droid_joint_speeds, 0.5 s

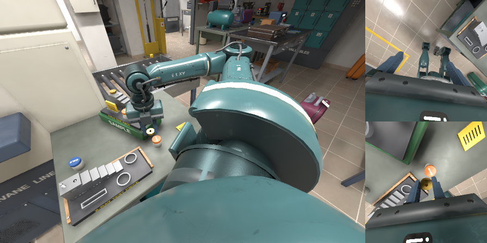R joints 109 85 -111 132 -91 88 -82, 315 -333 100, 0 -1 -100, -78 -63 1, 28. L joints 131 50 -95 123 -53 98 -105, 307 173 296, 0 0 -100, 0 -100 0, 110. Torso joints 358. Base. Head -65 43. Camera 64 -75 470, 30 -66 -69, -91 -42 0

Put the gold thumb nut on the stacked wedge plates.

[-0.05, -1.03, 0.08, -0.31, 0.23, -0.22, -1.04, 0.82, 0.00, 0.00, 0.00, 0.00, 0.00, 0.00, 0.00, 0.00, -0.001, 0.000, 0.000, 0.000, 0.00, 0.00]
